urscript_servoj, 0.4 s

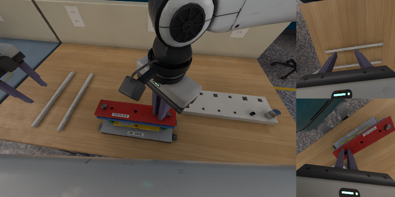R joints 109 19 -91 120 108 -85 -32, 298 -26 138, 0 0 -100, 74 68 0, 12. L joints 119 81 -117 102 -85 91 -76, 400 461 88, 0 0 -100, 99 -10 0, 73. Torso joints 343. Camera 141 3 450, 56 2 -83, 4 -100 0
servoj([1.9051, 0.3344, -1.5944, 2.0998, 1.8910, -1.4866, -0.5640]) # right
rq_move(231) # right
servoj([2.0740, 1.4171, -2.0393, 1.7809, -1.4910, 1.5836, -1.3291]) # left
rq_move(110) # left
set_torso([0.343])

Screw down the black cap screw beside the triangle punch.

servoj([1.9908, 0.3273, -1.6740, 2.0830, 1.9402, -1.4098, 0.0902]) # right
rq_move(238) # right
servoj([2.0758, 1.4167, -2.0381, 1.7801, -1.4899, 1.5865, -1.3294]) # left
set_torso([0.342])
